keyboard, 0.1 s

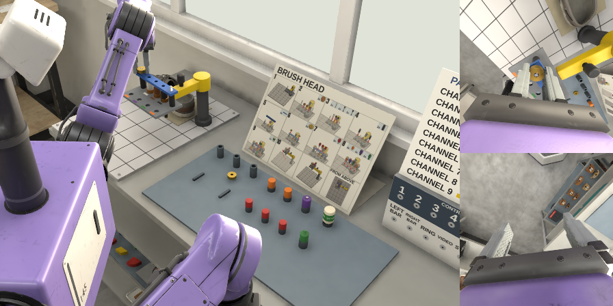R -5 668 402, 0 100 0, 3 0 100, 94. L -271 744 1393, 0 100 0, 100 0 1, 26. Base. Camera 1001, 0 61 79, 100 0 0

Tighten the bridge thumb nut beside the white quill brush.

L> z12
